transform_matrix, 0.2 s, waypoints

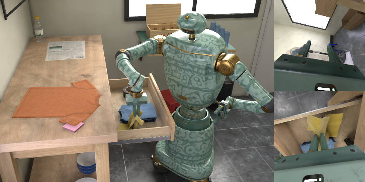R 577 -40 852, 0 0 -100, 77 -64 0, 9. L 198 252 772, 100 0 0, 0 1 -100, 55. Base. Camera 1577 807 1737, -66 -56 -49, -65 76 1
right matrix: 0.636 0.772 -0.004 0.577 0.772 -0.636 0.001 -0.040 -0.002 -0.004 -1.000 0.852; gripper: 0.009
left matrix: -0.001 -0.002 1.000 0.198 -1.000 0.011 -0.001 0.252 -0.011 -1.000 -0.002 0.772; gripper: 0.055
base: 0.000 0.000 0.000

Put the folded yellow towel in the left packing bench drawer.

right matrix: 0.637 0.771 -0.008 0.564 0.771 -0.637 0.005 -0.033 -0.001 -0.009 -1.000 0.839; gripper: 0.006
left matrix: -0.001 -0.002 1.000 0.198 -1.000 0.011 -0.001 0.252 -0.011 -1.000 -0.002 0.773
